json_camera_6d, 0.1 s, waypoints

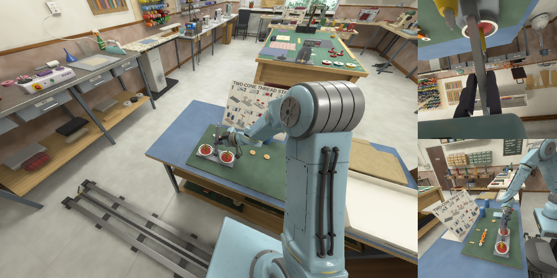R 39 17 703, -75 14 64, -39 69 -61, 17. Base. Head 23 48. Camera 675, 0 -67 -74
{"arm": {"position": [0.039, 0.017, 0.703], "rotation": [0.528, 0.712, 0.463, -0.389, 0.688, -0.613], "gripper": 0.017}, "base": [0.000, 0.000, 0.000], "head": [0.404, 0.833]}

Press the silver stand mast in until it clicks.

{"arm": {"position": [0.039, -0.037, 0.643], "rotation": [0.532, 0.709, 0.463, -0.379, 0.688, -0.619], "gripper": 0.017}, "base": [0.000, -0.001, 0.000], "head": [0.399, 0.833]}
